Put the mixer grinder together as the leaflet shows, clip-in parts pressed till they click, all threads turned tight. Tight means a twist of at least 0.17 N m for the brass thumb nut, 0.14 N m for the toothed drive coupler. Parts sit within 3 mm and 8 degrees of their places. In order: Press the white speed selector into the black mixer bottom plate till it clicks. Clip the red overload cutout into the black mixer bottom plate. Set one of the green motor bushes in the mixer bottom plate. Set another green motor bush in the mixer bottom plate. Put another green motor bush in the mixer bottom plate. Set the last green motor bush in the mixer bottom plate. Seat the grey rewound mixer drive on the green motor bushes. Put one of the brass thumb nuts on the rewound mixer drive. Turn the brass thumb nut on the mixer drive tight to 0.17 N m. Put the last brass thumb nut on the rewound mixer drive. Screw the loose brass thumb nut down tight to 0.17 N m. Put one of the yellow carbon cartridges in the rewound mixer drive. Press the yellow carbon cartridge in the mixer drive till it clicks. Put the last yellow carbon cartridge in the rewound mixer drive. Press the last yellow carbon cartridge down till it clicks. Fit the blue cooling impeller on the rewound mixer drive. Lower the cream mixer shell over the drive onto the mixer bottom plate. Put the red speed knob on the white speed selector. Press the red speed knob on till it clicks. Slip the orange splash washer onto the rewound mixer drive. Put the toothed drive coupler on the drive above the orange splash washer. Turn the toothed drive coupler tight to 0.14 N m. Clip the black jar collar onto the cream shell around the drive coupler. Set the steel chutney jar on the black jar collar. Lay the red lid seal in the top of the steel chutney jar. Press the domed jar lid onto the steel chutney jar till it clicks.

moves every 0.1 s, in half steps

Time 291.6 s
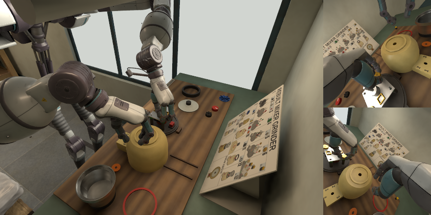C538 R475607348500600500600500502028t522534653i533582655m509582655e343588329 L497626398500600500442500582012t525458652i534425655m508426654e495532528

Lt496477491i497514495m500510495
Lt499491497i499505498m500504498
Lt501500500i500499500m500500501
Lt500501500m500499500
hold
Lt499500500i499500500m500499500
Lt500502500i500498500m500498500
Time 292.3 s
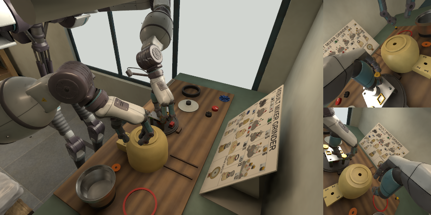C538 R475607348500600500600500502028t522534653i533582655m509582655e343588329 L497626398500600500442500582017t526460653i534423655m508423654e495532528

Lt499505500i500494500m500495500
Lt497507500i499494499m501494499
Lt496507500i499497500m501495500
L500500500500498500500t495505500m501499500
L500500500500472500500i500501500e500504484
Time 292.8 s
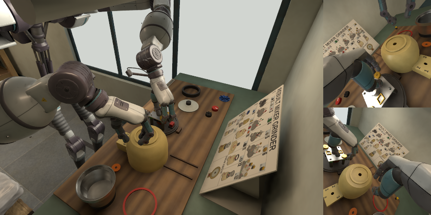C538 R475607349500600500600500502028t522534653i533582655m509582655e343588329 L497626398500600500441500581030t521468653i534418655m509417654e495532528

L500502500500442500500t498501501
L497500496501424498500t500499501e498518446
L498500495501420498500
L498502495499420497500e494516425
L501502498499422497500t501498500
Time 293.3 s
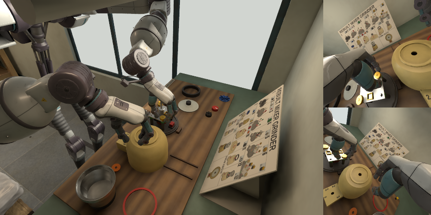C538 R475607348500600500600500502028t522534653i533582655m509582655e343588329 L497626398499600499404500529028t520467653i534418654m509418654e494536516

L500502500502446497500
L498502499
hold
Lt501500499
L500500500500500500500
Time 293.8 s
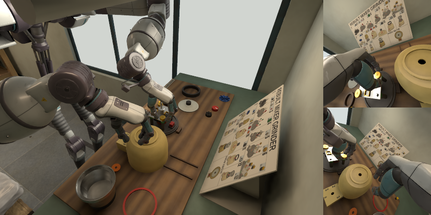C538 R475607349500600500600500502028t522534653i533582655m509582655e343588329 L497626398500600500401500512027t521466653i534418654m509418654e493538510

L501500498t501496500i500502500m500502500
L501500498i500504500m500504500
Li500504500
L498502499t500496500i500504500m500504500
L498502499500502500500t500496500i500504500m500504500
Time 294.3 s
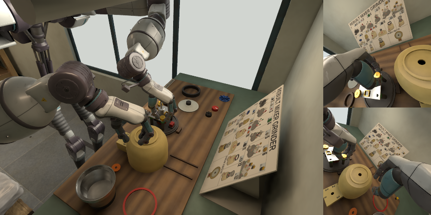C538 R475607349500600500600500502028t522534653i533582655m509582655e343588329 L497626397500600500401500512019t521461653i534422655m509422654e493538509

L500502500500506500500t500496500i500499500m500499500
L499502502500516500500t500499500i500501500m500501500e502490513
L499502502500530500500t501489497i499506498m500505498
L499502502500544500500t502478492i498513496m499512495
L501502503500554500500t503469487i497517494m499516493e506490551
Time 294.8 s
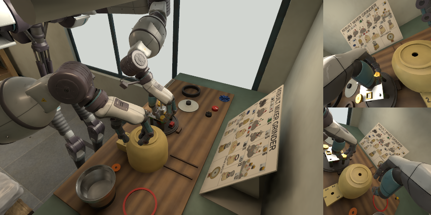C538 R475607348500600500600500502028t522534653i533582655m509582655e343588329 L497626398500600500406500535013t524457653i534424654m508423654e494536514

L501502503500560500500t502471488
L502502501499562502500t500472489e505486553
L502500501499562502500t497473489i497517494
L502500501499560502500
L502500501499550502500e500484530
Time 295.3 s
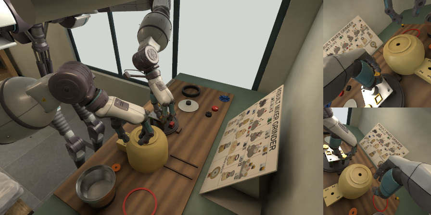C538 R475607349500600500600500502028t522534653i533582655m509582655e343589329 L497626398501600501436500577012t526457652i534424654m508425653e495533526

L500500500499528502500
Lt495472488i497516494
L500500500500502500500
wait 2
Lt495477492i498513496m500510496
Lt498491498i499505499m500504499
Lt500501500i500499500m501500500
Lm500499500
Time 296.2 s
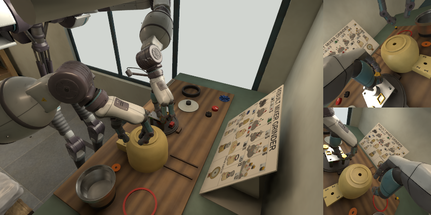C538 R475607349500600500600500502028t522534653i533582655m509582655e343588329 L497626398500600500442500582015t527459653i534423655m508424654e495531528

Lt500500499
L498502499t499500500i500499500m500499500
Lt499502500i500498500m500497500
Lt499504500i499496500m500495500
Lm500496499
Lt499504499i500499499
L500500500500496500500i500501500m500501500
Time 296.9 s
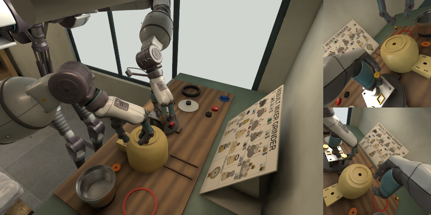C538 R475607348500600500600500502028t522534653i533582655m509582655e343588329 L497626398500600500442500582023t526462652i533419654m507418653e495531528

L500500500500472500500m500502500
L501500498500444500500t499501500e500518468
L499500497498424499500t498501501i500499500m501500500
L500500496499420497500e496518434
L499502497501418498500t498501501m501499501
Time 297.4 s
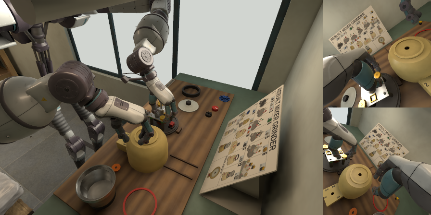C538 R475607349500600500600500502028t522534653i533582655m509582655e343588329 L497626398499600499412500548025t523465653i533419654m508420654e495536520

L500500496501422498500e491514422
L499500497501446498500
L499500497502476497500
hold
hold
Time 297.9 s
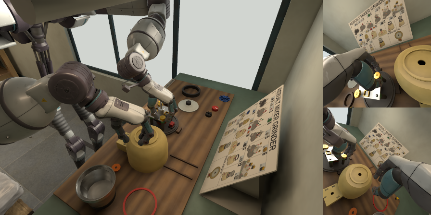C538 R475607348500600500600500502028t522534653i533582655m509582655e343588329 L497626397500600500401500512027t522465653i533418654m509418655e494538509

Lm500501499
Lt499498500i500503500
Lt499496500i500505500m500501500
Lt499496500
Lt499496500i500505500m500499500
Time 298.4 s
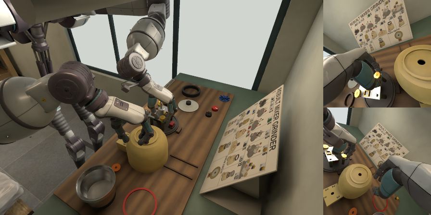C538 R475607348500600500600500502028t522534653i533582655m509582655e343588329 L497626397501600500401501512022t522463653i534422655m509418655e493538509

Lt500496500i500499500
Lt500496500i500499500
Lt500500499i500502500
Lt501490497i499508498m500505498
Lt502479493i498514496m500511497
Lt503473491i498515495m499513496
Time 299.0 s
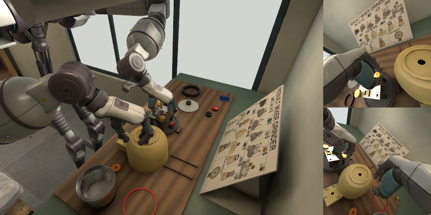C538 R475607348500600500600500502028t522534653i533582655m509582655e343588329 L497626397501600500401501512015t522459652i534423655m509422653e493538509

L502500501500510500500t503474490i498515495
L501500503500530500500t503474490
L501500503500548500500t504472488i497516494m500510495e506488547
L503500504500556500500t503473489
L503500504499558502500e505484553
